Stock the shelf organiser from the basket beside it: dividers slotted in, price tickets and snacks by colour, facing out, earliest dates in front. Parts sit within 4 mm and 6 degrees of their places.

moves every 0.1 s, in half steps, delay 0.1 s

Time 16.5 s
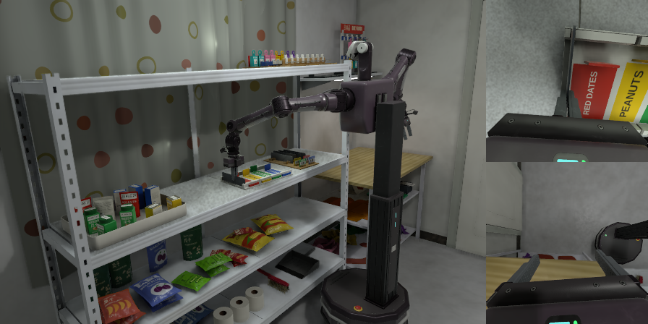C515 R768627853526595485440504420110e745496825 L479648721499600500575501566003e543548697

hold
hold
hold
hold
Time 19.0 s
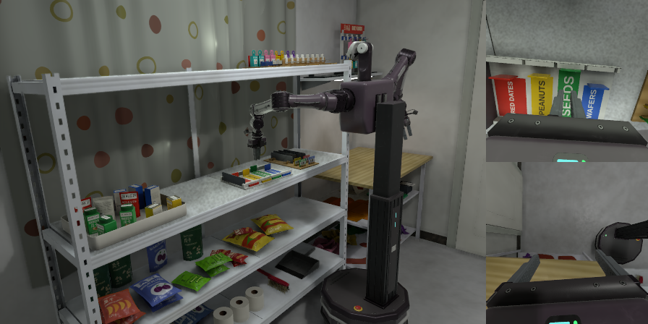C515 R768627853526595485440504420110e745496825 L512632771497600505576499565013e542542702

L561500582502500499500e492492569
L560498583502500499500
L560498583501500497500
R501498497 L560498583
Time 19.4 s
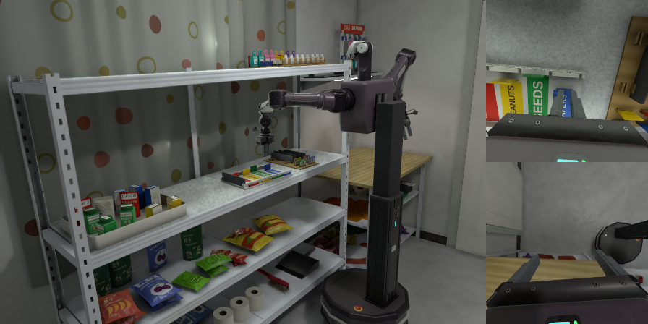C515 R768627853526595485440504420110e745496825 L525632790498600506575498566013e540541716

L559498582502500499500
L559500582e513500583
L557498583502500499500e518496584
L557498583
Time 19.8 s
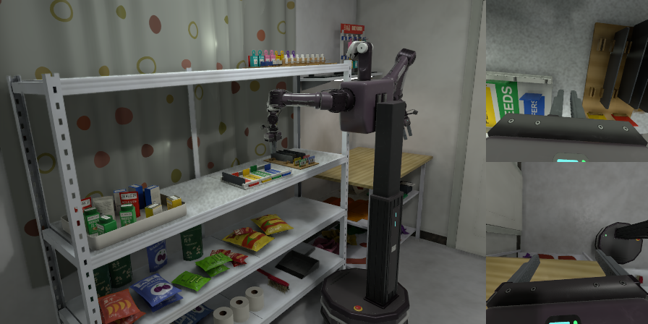C515 R768627854526595485440504420110e745496825 L539633809499600506575497566013e541541734

L558500580
L553510571497500499500
L542518557493500500500
L524522534493500500500
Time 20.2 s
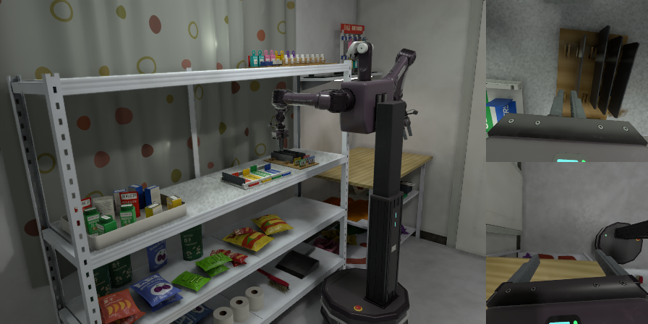C515 R768627854526595485440504420110e745496824 L551634827500600505575497566013e548543753

L510522510496500500500
L501512497498500501500
hold
hold
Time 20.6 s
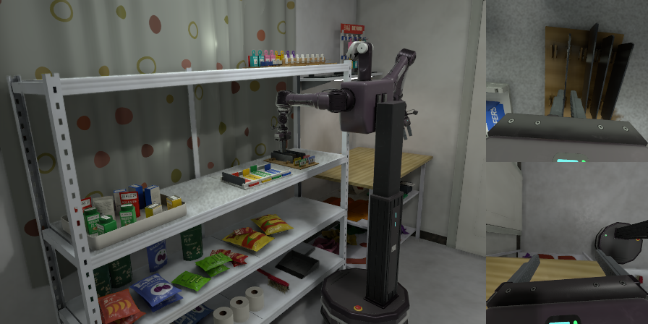C515 R768627854526595485440504420110e745496824 L555638833500600500575500566013e553546761

hold
hold
hold
hold
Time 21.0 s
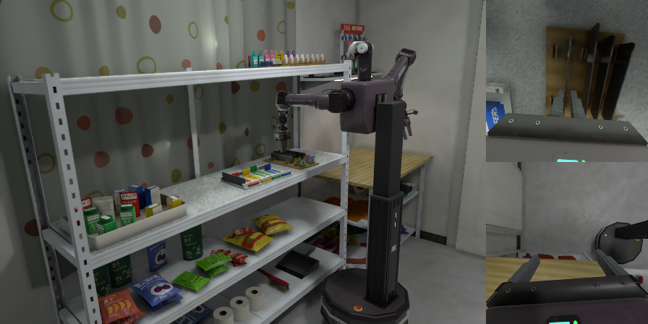C515 R768627853526595485440504420110e745496824 L555638832499600501575500566013e553546761

L497500495
L496500493
L496500493
hold
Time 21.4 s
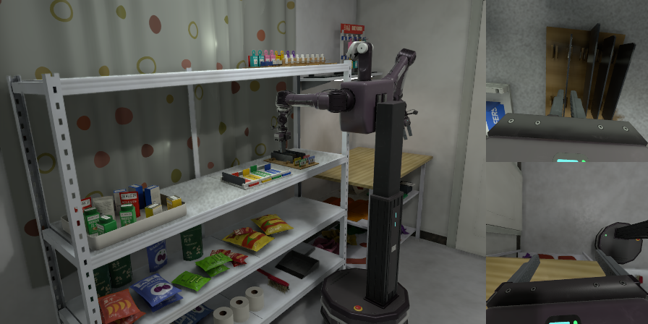C515 R768627853526595485440504420110e745496824 L554638832499600501575500566013e553546761

hold
hold
L502508496499500498500
L501520495
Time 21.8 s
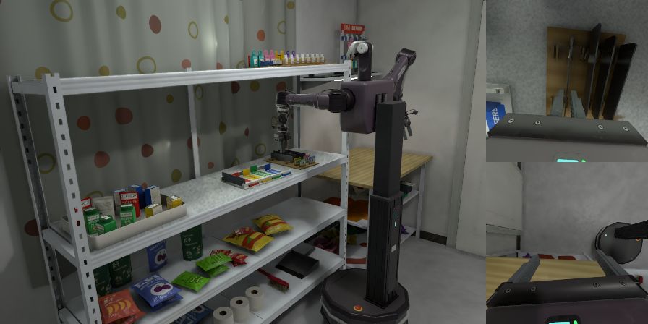C515 R768627854526595485440504420110e745496824 L554638832500600500575500566013e553546761

L500534496
L498542497e509516516
L500536496e509512516
L501522497500500500500e509512511
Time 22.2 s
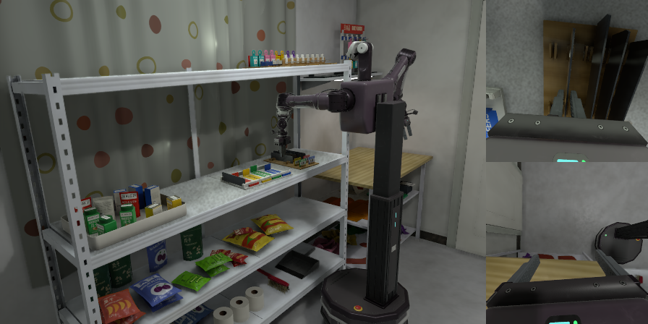C515 R768627853526595485440504420110e745496824 L554646832500600500575500566013e554549763

L502512496e506512506
hold
hold
hold
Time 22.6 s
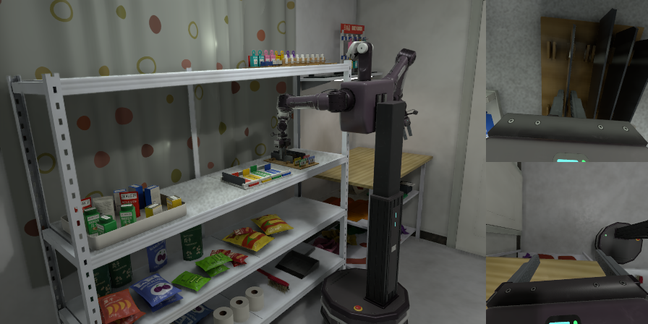C515 R768627854526595485440504420110e745496824 L554649832500600500575500566013e554551763

L498498497500500500487
hold
L501498497
hold
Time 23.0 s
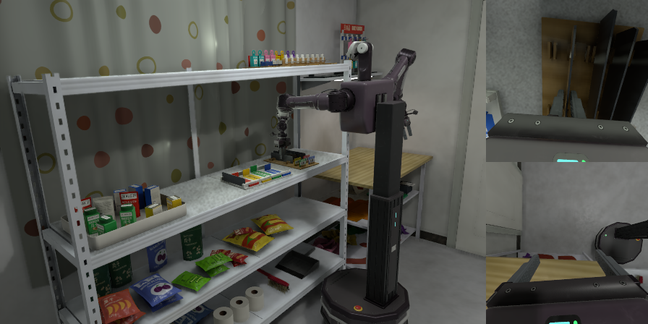C515 R768627854526595485440504420110e745496824 L554649832500600499575500566007e554551763

hold
hold
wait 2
L501486497
L501470497
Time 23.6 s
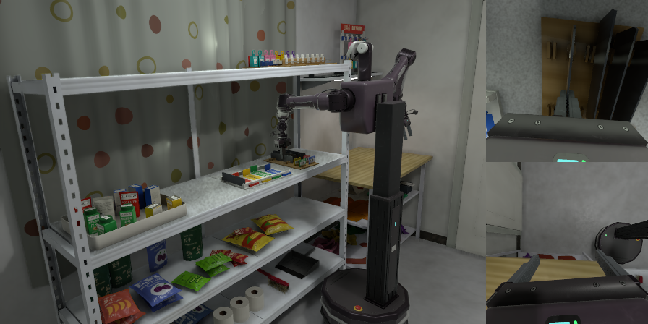C515 R768627853526595485440504420110e745496824 L554649832500600499575500566003e554551763

L500448496
L498434492503502501500e491454489
L486436476509500499500e477446460
L475448452513500499500
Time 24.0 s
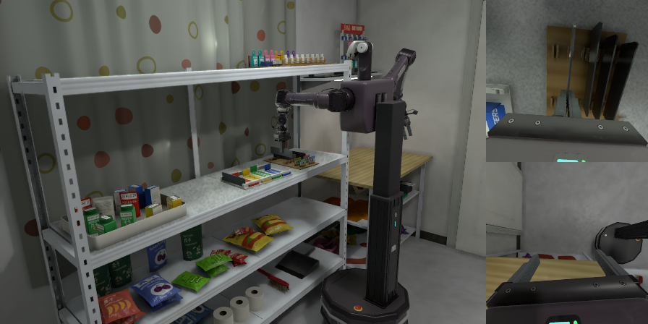C515 R768627854526595485440504420110e745495825 L554637831500600502576499565003e553544761

L460470426511500498500
L446486411
L443500406500500500500
L446500406e482494425
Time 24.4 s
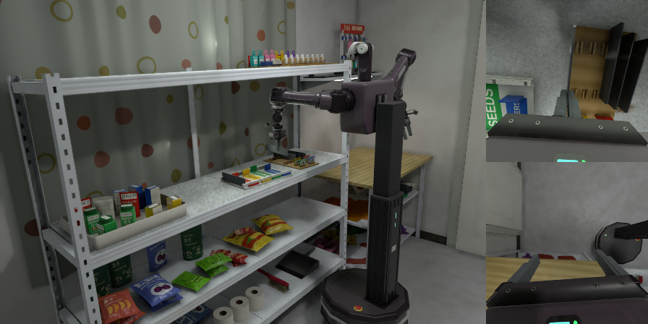C515 R768627853526595485440504420110e744496824 L544631815501600508575494565003e543539741

L449500407498500501500e486492420
L447498408e492498422
L445498405499500503500e497500419
L444498403
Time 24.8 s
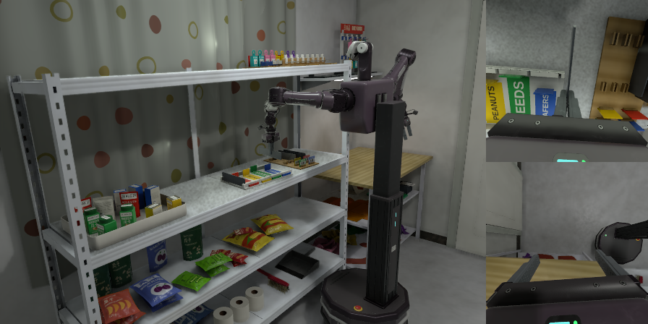C515 R768627854526595485440504420110e745496825 L532631795500600507576495565003e540538722

L444500403
L445500405499500503500
L443498406497500506500
L443498406493500511500
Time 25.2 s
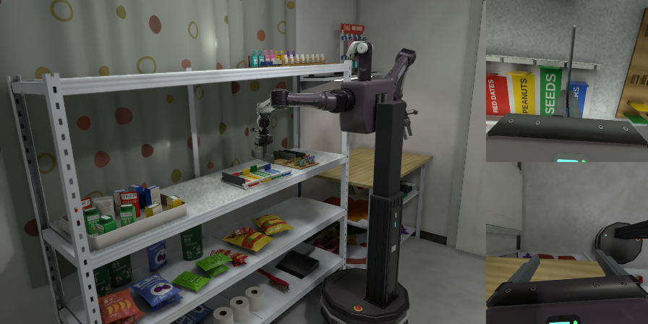C515 R768627853526595485440504420110e745496825 L519632774498600507576497565003e542540703

L445500405486500512500
L445498405482498508500
L445498405485498502500
L447502408491500496500
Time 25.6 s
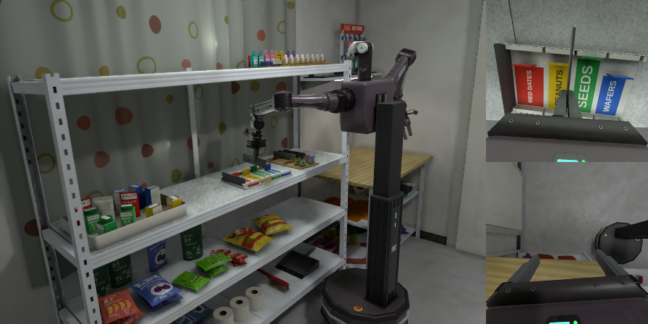C515 R768627853526595485440504420110e745496825 L506631752491600497575509565003e544541693

L459518429499500491500
L473532453509500488500
L488534475508500491500
L498526492504500495500
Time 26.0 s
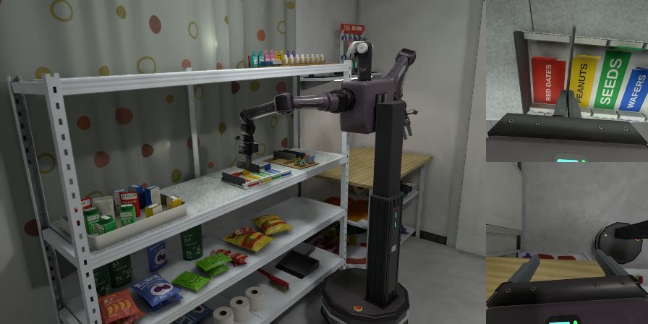C515 R768627853526595485440504420110e745496825 L498637739499600498576502565003e546544689

L503512501502500499500e498496504
Le499492505
hold
hold
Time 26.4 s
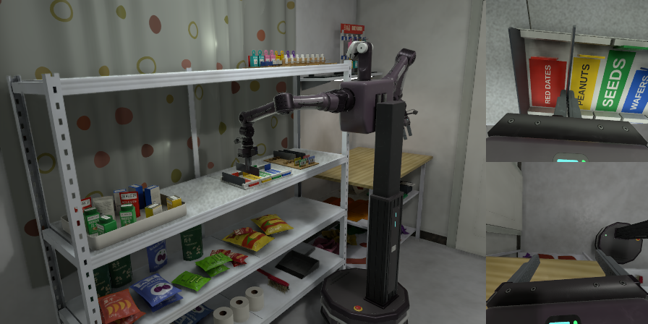C515 R768627853526595485440504420110e745496825 L498639739500600499576500565003e546544689

hold
hold
hold
hold
L505498501
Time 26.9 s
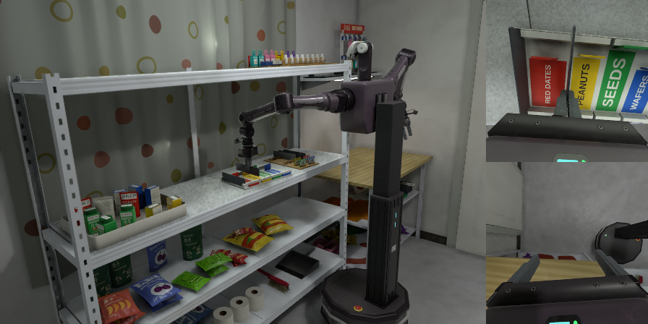C515 R768627853526595485440504420110e745496825 L498639739500600500576500565003e546543689

hold
hold
hold
hold
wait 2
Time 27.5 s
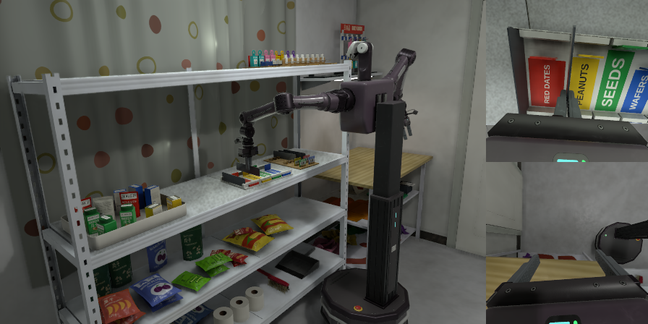C515 R768627853526595485440504420110e745496825 L498639739500600500576500565003e546543689

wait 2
L503508498
L502516496
L502520496
L502522499
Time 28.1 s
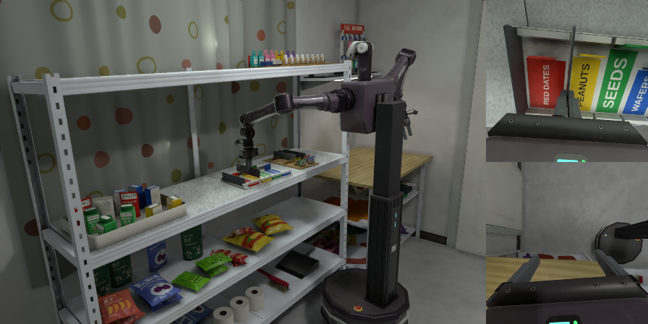C515 R768627853526595485440504420110e745496825 L499642739500600499576500565003e546544689

L502522499
L502522499
L502524496
L501522497499500498500
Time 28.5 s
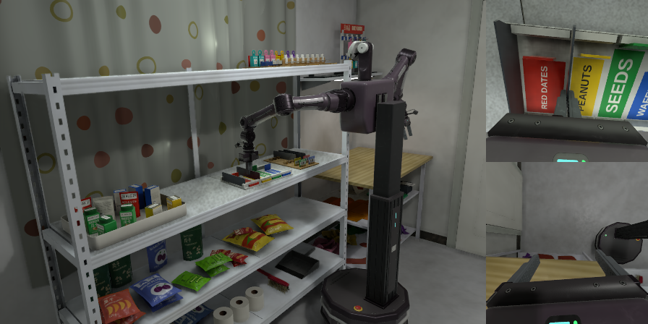C515 R768627853526595485440504420110e745496825 L499646739499600500576500565003e545545690

L502516499
hold
hold
L502506496501500497510
hold
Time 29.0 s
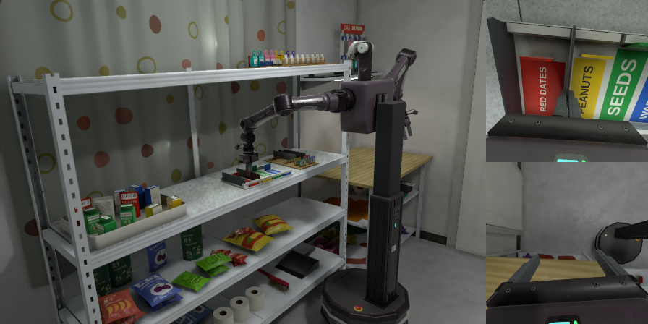C515 R768627853526595485440504420110e745496825 L499648739500600500576500565003e545546692

hold
hold
hold
hold
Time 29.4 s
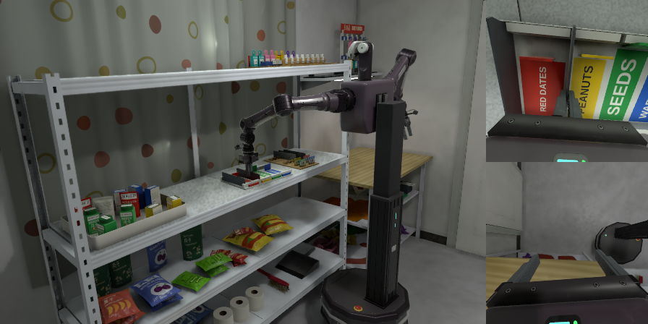C515 R768627853526595485440504420110e745496825 L499649739501600500576499565011e545546692

hold
hold
hold
hold
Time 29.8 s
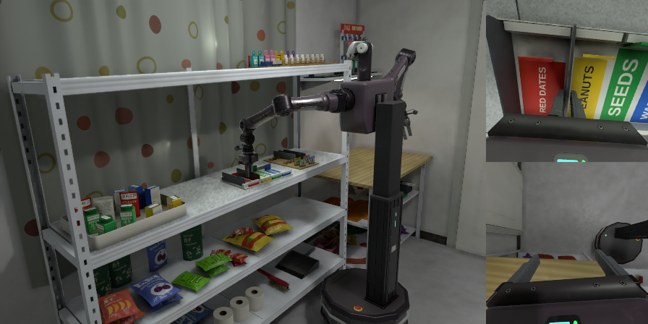C515 R768627853526595485440504420110e745496825 L499649739501600500576499565013e545546692

L500486500
L500470500
L502448499
L506434503502500499500
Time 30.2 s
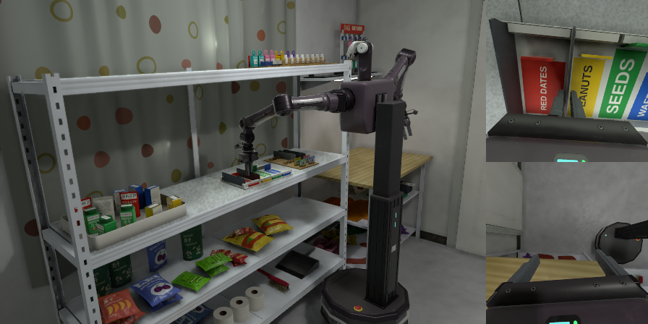C515 R768627853526595485440504420110e745496825 L498646739501600500576499565013e545545691

L519438526508500493500
L532454551512498489500
L543474575509498495500
L550492587506498503500e492488526
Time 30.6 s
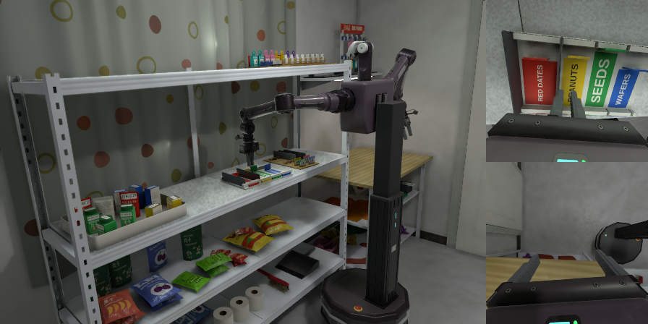C515 R768627853526595485440504420110e745496825 L502633745505600505575492566013e546543689

L554500589502500508500e488486535
L554498586499500510500
L554498586498498508500
L553498587
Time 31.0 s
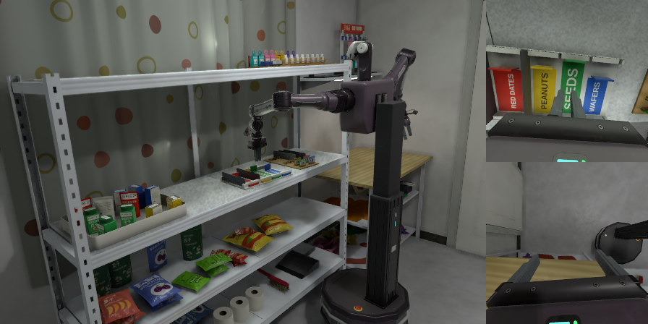C515 R768627853526595485440504420110e745496825 L513633764500600507575495566013e543541696

L553500587
L553500587
L553498587502498499500e494492582
L553498585
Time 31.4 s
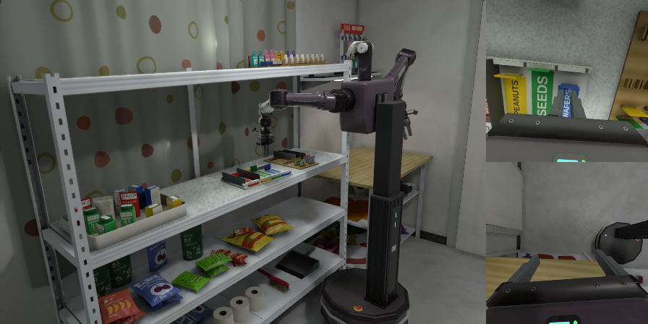C515 R768627853526595485440504420110e745496825 L525633785499600506574497567013e540540712

L554498586
L554498586501500497500
L553498587
L550498587
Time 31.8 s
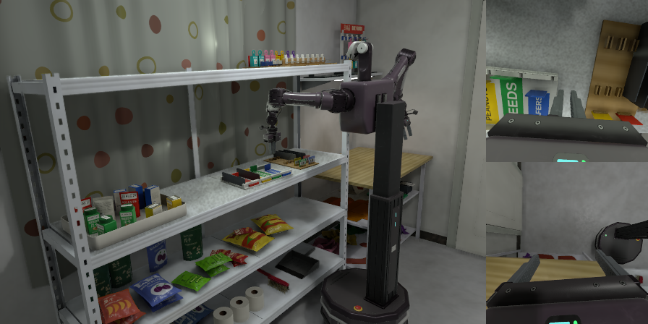C515 R768627853526595485440504420110e745496824 L537632805500600506574496567013e541540730

L550498587500498500500e528500592
L552500586e535502593
L553498585e543504591
L552500583
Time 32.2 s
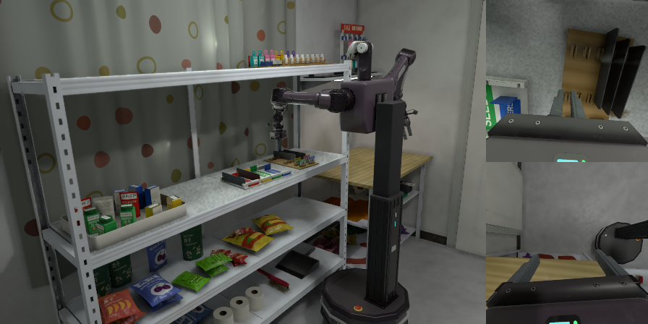C515 R768627854526595485440504420110e745496825 L549632825500600506573496568013e547541750

L546506575497498499500
L535516561496498500500
L521524536494500501500
L509524511493500500500
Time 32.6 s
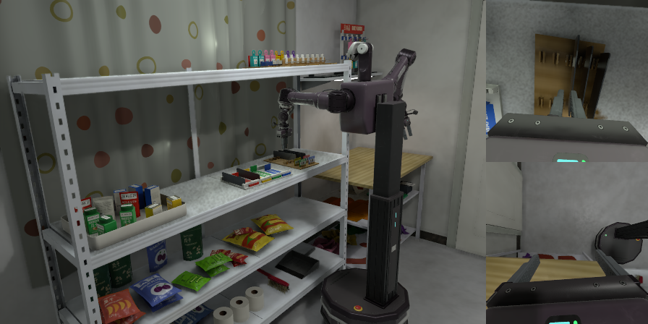C515 R768627854526595485440504420110e745496824 L559634842500600503572498569013e559543769

hold
L499502494
hold
hold
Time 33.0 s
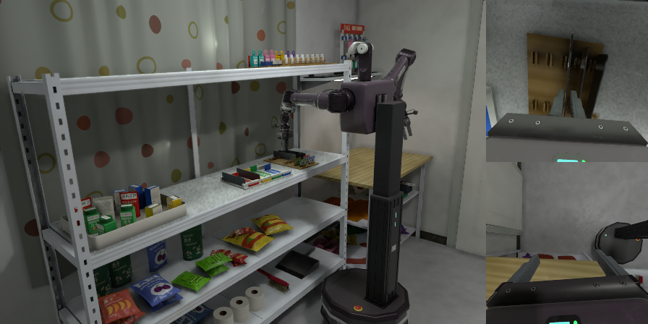C515 R768627854526595485440504420110e744496824 L560638844500600500572500569013e563546773

hold
hold
L501508497
L501520495
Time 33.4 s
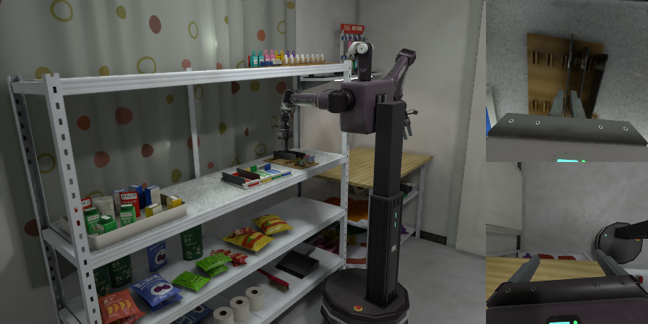C515 R768627854526595485440504420110e745496824 L560638844500600500572500569013e563546773

L501534495
L501542495501502502500
L501538495
L500524496
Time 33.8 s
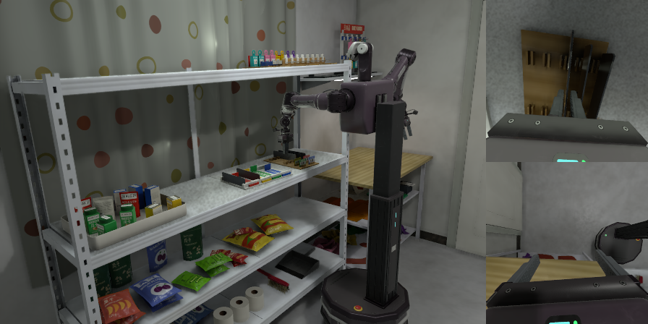C515 R768627853526595485440504420110e745496824 L560645844500600500573500568013e564550774

L501512497
hold
L500498496
hold
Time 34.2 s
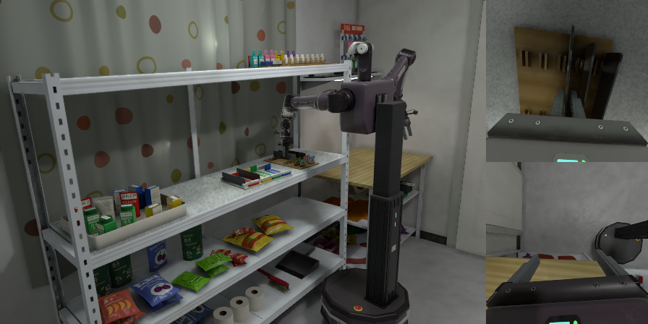C515 R768627854526595485440504420110e745496824 L560649844500600500573500568013e565552774

hold
hold
L500498496
L499496494
hold
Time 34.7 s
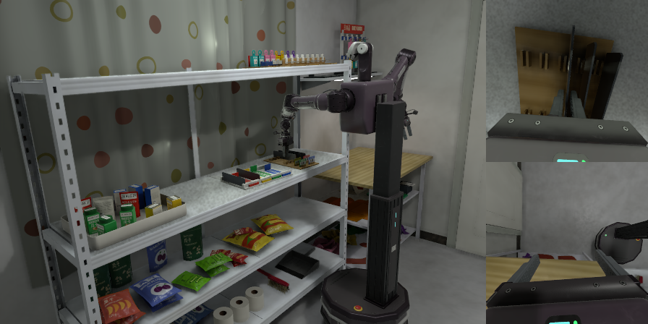C515 R768627854526595485440504420110e745496824 L560649844500600500573500568013e564552774

hold
L500500496
hold
L500498496500500500487
hold
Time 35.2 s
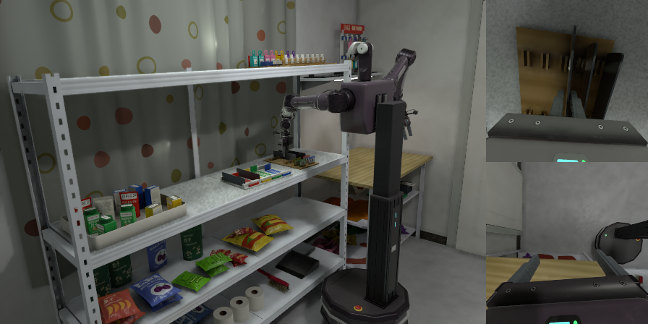C515 R768627854526595485440504420110e745496824 L560649844500600500573500568013e564552774

L501498497
hold
hold
hold
hold
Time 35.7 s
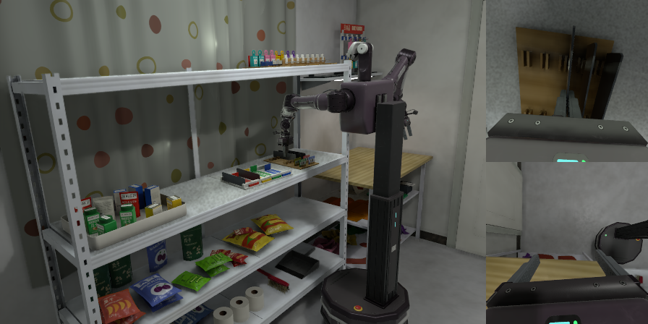C515 R768627853526595485440504420110e745496824 L560649844500600500573500568003e564552774

hold
L500486496
L500472496e502480503
L500452496
L499438491
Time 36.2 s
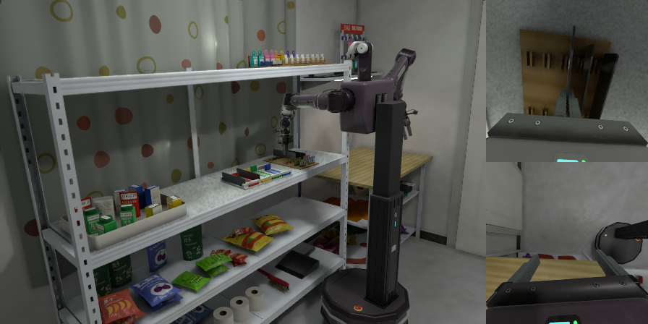C515 R768627854526595485440504420110e745496824 L560645844500600500573500568003e564550774

L492436474506500499500
L481444455515500498500
L466466429
L455488410504500500500e449486416
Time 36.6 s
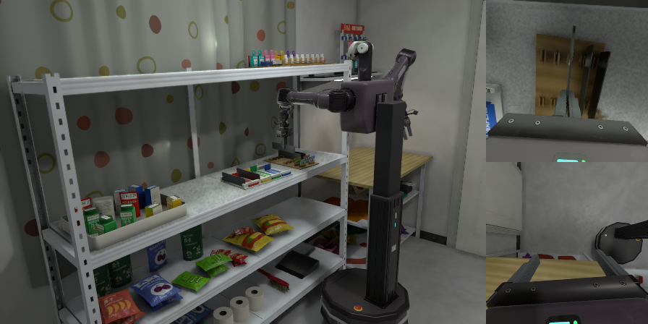C515 R768627854526595485440503420110e745496824 L557632838500600507573495568003e555542764

L454498404e459492420
L457500405500502500500e466496420
L456500408e472494415
L454500404e479498415
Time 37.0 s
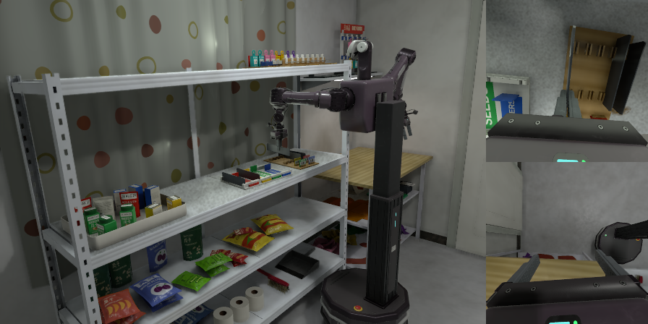C515 R768627853526595485440504420110e745495825 L547632817500600508574495568003e544540743

L454496404498502501500e484496417
L454498404
L451500403
L454500404500500500500
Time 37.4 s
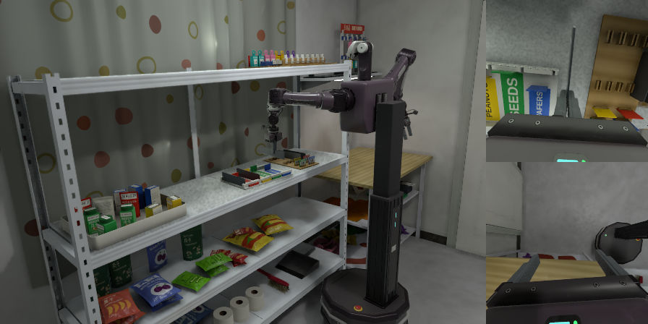C515 R768627853526595485440504420110e745496825 L536631796499600507574495567003e540539723

L455498406502502499500
L455498406500502496500
L455498406499502491500
L455500406501502490500e518502434
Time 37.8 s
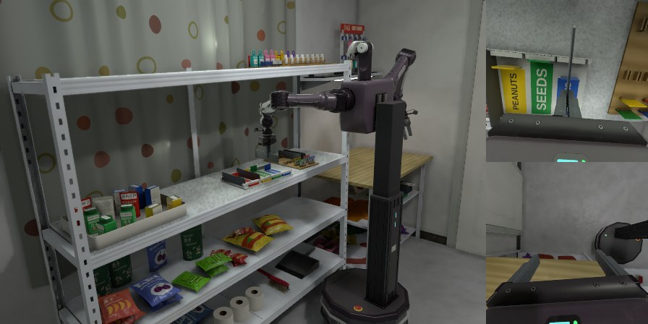C515 R768627853526595485440504420110e745496825 L526631775502600508575493566003e541541703

L455500406499500491500
L456502412495500496500
L466518429490502506500
L480534454487502514500
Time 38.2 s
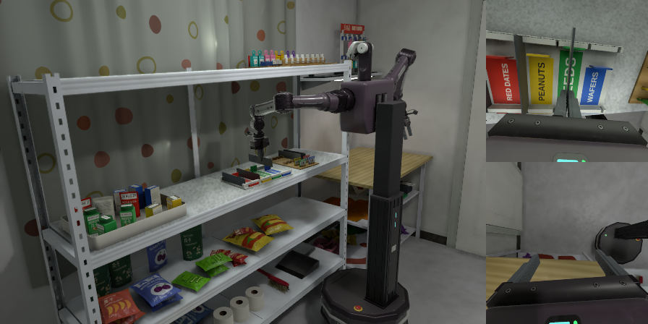C515 R768627853526595485440504420110e745496825 L516632756507600506575491565003e545543690

L491534477491500512500
L499524494494498506500
L500512500
hold
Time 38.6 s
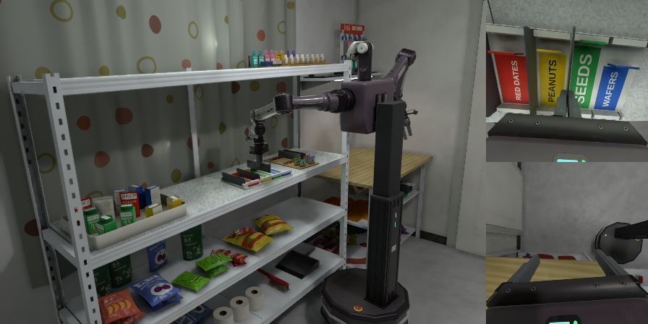C515 R768627853526595485440504420110e745496825 L514639752500600500575500566003e545544690

hold
hold
hold
hold
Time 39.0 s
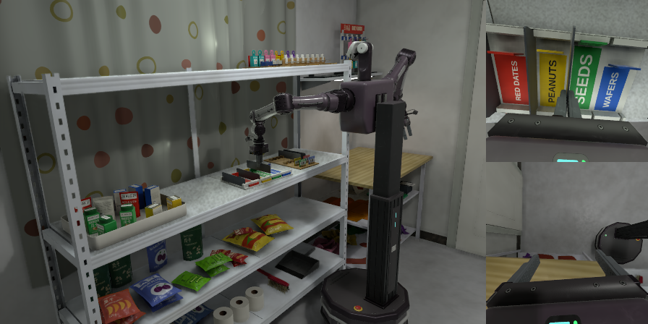C515 R768627853526595485440504420110e745496825 L514639752500600500575500566003e545544690

hold
hold
L503498501
L504500500
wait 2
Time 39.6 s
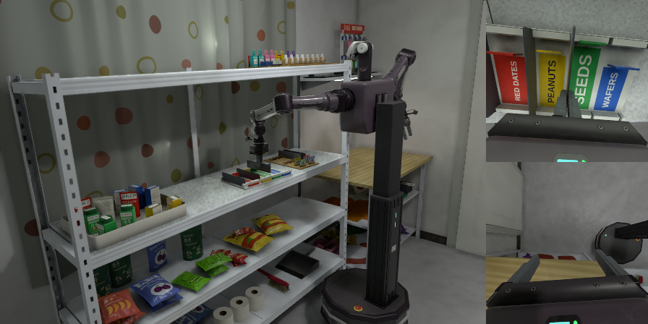C515 R768627853526595485440504420110e745496825 L514639752500600500575500566003e545544691

hold
L502506499501502502500
L499516498
L499520498
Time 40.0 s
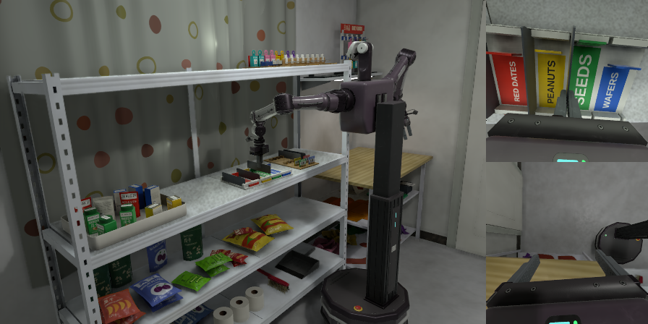C515 R768627853526595485440504420110e745496825 L514641752500600500576500565003e545544691

L501520497
L502522499
L502522499
L503522498
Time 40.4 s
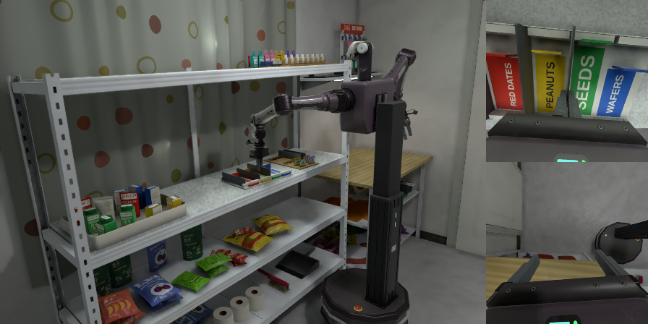C515 R768627853526595485440504420110e745496825 L514645752499600500576501565003e545545692

L503522498
hold
hold
hold
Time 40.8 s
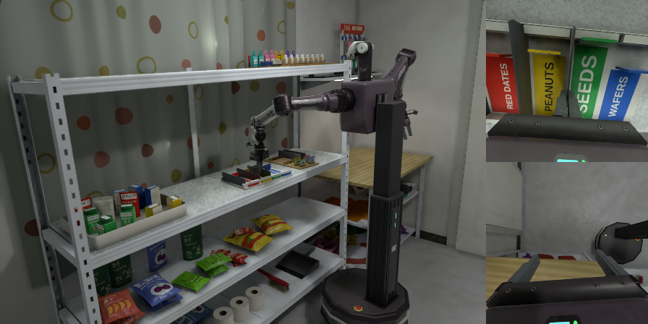C515 R768627853526595485440504420110e745496825 L514648752499600500576501565003e544546693

hold
L503506498502500499510
hold
hold
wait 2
